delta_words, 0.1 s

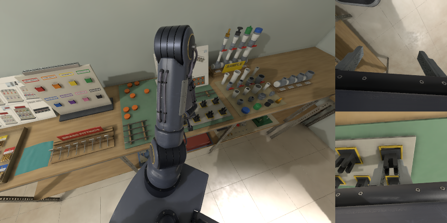R 100 687 422, 1 96 28, -95 10 -29, 24. L -463 482 -263, 0 100 0, -41 0 -91, 110. Base. Head -66 54. Camera 745, 0 81 58, 100 0 0

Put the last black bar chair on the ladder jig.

R left 1 down 3 near 1 tipnear 2 tipleft 1 close 24 L right 0 B500500500
